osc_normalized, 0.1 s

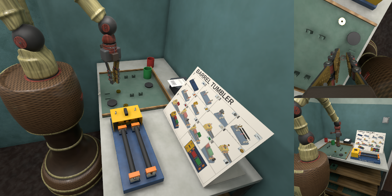R 418 -100 137, 1 -3 -100, -85 -53 1, 17. Base. Camera 448 -859 604, 17 77 -62, 98 -18 4

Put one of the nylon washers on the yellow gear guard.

[0.005, -0.140, 0.030, 0.001, 0.003, 0.025, 0.80, 0.000, 0.000, 0.000]
